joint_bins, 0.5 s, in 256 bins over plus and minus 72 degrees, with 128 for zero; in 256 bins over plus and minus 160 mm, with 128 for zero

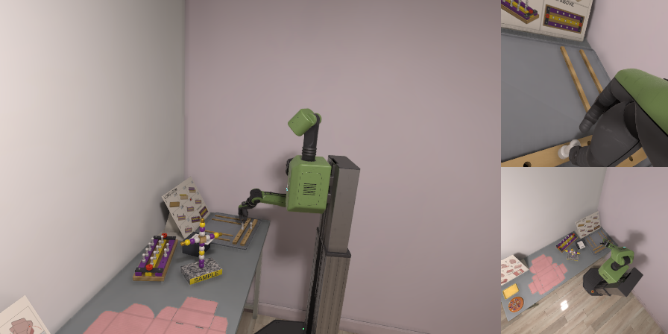R joints -19 38 130 -94 74, 347 -359 83, 1 0 -100, 56 -83 0, 10, tips 15 29 124, 15 65 125, 6 44 74, -10 40 66. Torso joints 736. Base. Camera 283 1361 895, 2 -96 -26, -100 -4 6

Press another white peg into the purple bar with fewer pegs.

124 129 125 137 126 27 128 128 128 128 128 128 128 128 128 128 128 128 128 128 128 128
